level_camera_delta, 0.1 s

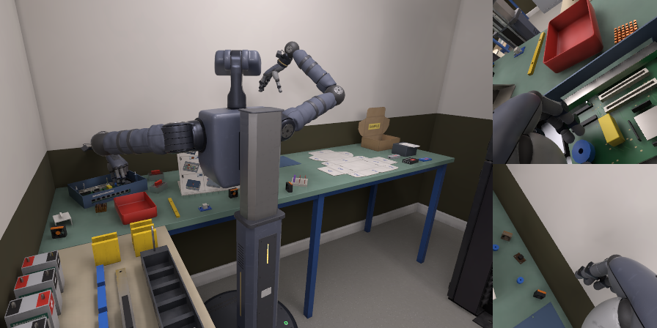R 126 85 1531, 0 100 0, -84 0 55, 96, tips 15 -12 123, 21 106 124, 4 106 125, -13 107 122, -28 104 102. L -615 504 1266, 0 100 0, -79 0 62, 30, tips 16 -24 125, 24 -70 125, 6 -69 126, -10 -40 65, -21 -39 59. Base. Camera 547, 0 31 95, 100 -1 0

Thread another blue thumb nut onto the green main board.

R500500500t500500500 L500471500500500500501t501500499i500499500m500500500r500500500l500500500 B500500500
